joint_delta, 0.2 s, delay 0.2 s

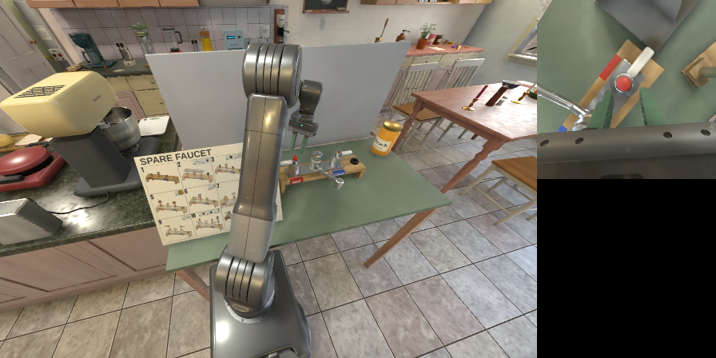R joints 29 42 63 5 93 17, 494 -289 199, -21 22 -95, 73 69 0, 35. Torso joints 540. Base. Head -14 46. Camera -92 -20 662, 68 -16 -72, -24 -97 0

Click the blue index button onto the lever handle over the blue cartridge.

R493612357453543351500 B500500500
